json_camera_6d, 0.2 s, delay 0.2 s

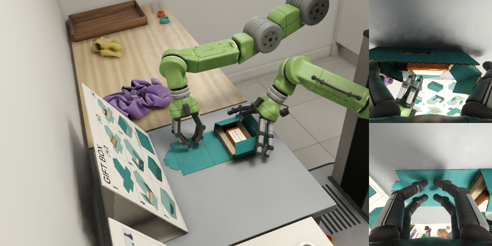R 21 56 1109, 21 92 33, 94 -28 18, 10, tips 19 -12 147, 18 13 147, -18 13 147, -18 -13 147. L 192 40 1088, -52 76 39, 31 59 -75, 126, tips 18 101 127, 18 -99 131, -18 -101 129, -18 103 129. Base. Camera 769, -12 -77 -63
{"right": {"position": [0.021, 0.056, 1.109], "rotation": [-0.254, -0.276, 0.927, 0.944, -0.281, 0.175], "gripper": 0.010, "thumb": [0.019, -0.012, 0.147], "index": [0.018, 0.013, 0.147], "middle": [-0.018, 0.013, 0.147], "ring": [-0.018, -0.013, 0.147]}, "left": {"position": [0.192, 0.040, 1.088], "rotation": [0.799, 0.269, 0.538, 0.306, 0.589, -0.748], "gripper": 0.126, "thumb": [0.018, 0.101, 0.127], "index": [0.018, -0.099, 0.131], "middle": [-0.018, -0.101, 0.129], "ring": [-0.018, 0.103, 0.129]}, "base": [0.000, 0.000, 0.000]}

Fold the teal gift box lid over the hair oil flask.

{"right": {"position": [0.024, 0.064, 1.116], "rotation": [-0.255, -0.271, 0.928, 0.941, -0.290, 0.174], "gripper": 0.017, "thumb": [0.018, -0.018, 0.149], "index": [0.018, 0.015, 0.148], "middle": [-0.018, 0.014, 0.147], "ring": [-0.018, -0.014, 0.148]}, "left": {"position": [0.184, 0.032, 1.104], "rotation": [0.800, 0.277, 0.532, 0.304, 0.576, -0.758], "gripper": 0.126, "thumb": [0.019, 0.101, 0.127], "index": [0.018, -0.106, 0.125], "middle": [-0.018, -0.102, 0.128], "ring": [-0.018, 0.102, 0.128]}, "base": [0.000, 0.000, 0.001]}
